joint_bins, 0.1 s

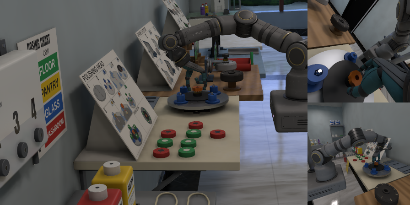R joints 38 64 68 73 131 -114 15, 458 -42 77, 1 0 -100, -98 -22 -1, 30, tips 12 10 104, 13 68 105, 5 37 62. Torso joints 534. Base. Camera 309 1897 581, 16 -95 -27, -99 -15 -6

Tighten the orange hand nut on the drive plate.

123 110 114 144 124 144 93 96 128 128 128 128 128 128 128 128 128 128 128 128 128
